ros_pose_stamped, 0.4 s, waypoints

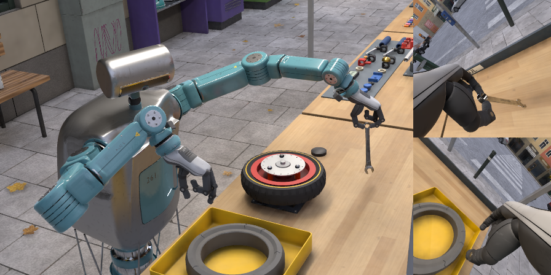R 448 -259 271, 0 0 -100, 100 -1 0, 32, tips 16 15 124, 15 79 126, 6 44 74. L 702 428 180, 0 0 -100, -93 -37 0, 6, tips 20 -30 108, 19 -59 107, 6 -45 63. Base. Camera 1066 -1297 1020, -44 78 -44, 89 45 -8
right_pose: {position: {x: 0.4475, y: -0.2589, z: 0.2715}, orientation: {x: 0.710, y: 0.704, z: 0.001, w: 0.000}}
right_gripper: {position: 0.0316}
right_thumb: {thumb_x: 0.0157, thumb_y: 0.0147, thumb_z: 0.1245}
right_index: {index_x: 0.0153, index_y: 0.0789, index_z: 0.1257}
right_middle: {middle_x: 0.0061, middle_y: 0.0436, middle_z: 0.0742}
left_pose: {position: {x: 0.7016, y: 0.4283, z: 0.1796}, orientation: {x: -0.827, y: 0.562, z: 0.000, w: 0.001}}
left_gripper: {position: 0.0065}
left_thumb: {thumb_x: 0.0196, thumb_y: -0.0303, thumb_z: 0.1080}
left_index: {index_x: 0.0188, index_y: -0.0589, index_z: 0.1071}
left_middle: {middle_x: 0.0064, middle_y: -0.0447, middle_z: 0.0626}
base: {forward: 0.0000, left: 0.0000, turn_left: 0.000}

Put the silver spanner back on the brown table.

right_gripper: {position: 0.0314}
right_thumb: {thumb_x: 0.0158, thumb_y: 0.0149, thumb_z: 0.1240}
right_middle: {middle_x: 0.0061, middle_y: 0.0436, middle_z: 0.0736}
left_pose: {position: {x: 0.6970, y: 0.4190, z: 0.1489}, orientation: {x: -0.817, y: 0.577, z: 0.001, w: 0.001}}
left_gripper: {position: 0.0000}
left_thumb: {thumb_x: 0.0192, thumb_y: -0.0342, thumb_z: 0.1058}
left_index: {index_x: 0.0196, index_y: -0.0536, index_z: 0.1045}
left_middle: {middle_x: 0.0065, middle_y: -0.0448, middle_z: 0.0626}
base: {forward: -0.0003, left: -0.0001, turn_left: 0.000}
